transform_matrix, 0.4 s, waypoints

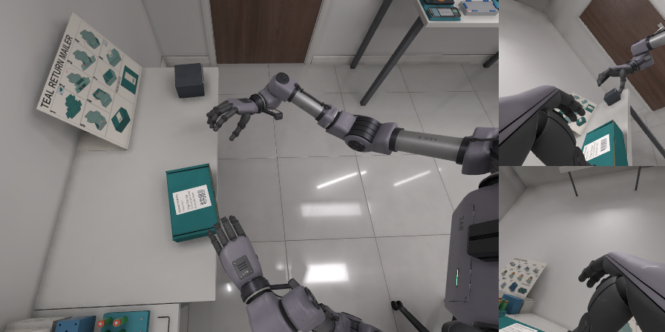R 720 -132 986, 29 85 -44, 44 29 85, 80, tips 15 -1 124, 25 94 125, 5 94 125, -15 94 122, -38 94 107. L 551 151 1007, 44 -36 -82, -63 52 -57, 80, tips 15 1 124, 25 -94 126, 5 -94 126, -15 -95 121, -38 -93 107. Base. Camera 500 231 1667, 13 -38 -91, -92 -39 3
right matrix: -0.852 0.439 0.286 0.720 0.438 0.295 0.850 -0.132 0.289 0.849 -0.443 0.986; gripper: 0.080; thumb: 0.015 -0.001 0.124; index: 0.025 0.094 0.125; middle: 0.005 0.094 0.125; ring: -0.015 0.094 0.122; little: -0.038 0.094 0.107
left matrix: -0.634 -0.633 0.444 0.551 -0.773 0.521 -0.362 0.151 -0.002 -0.573 -0.819 1.007; gripper: 0.080; thumb: 0.015 0.001 0.124; index: 0.025 -0.094 0.126; middle: 0.005 -0.094 0.126; ring: -0.015 -0.095 0.121; little: -0.038 -0.093 0.107
base: 0.000 0.000 0.000

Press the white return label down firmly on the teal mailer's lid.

done
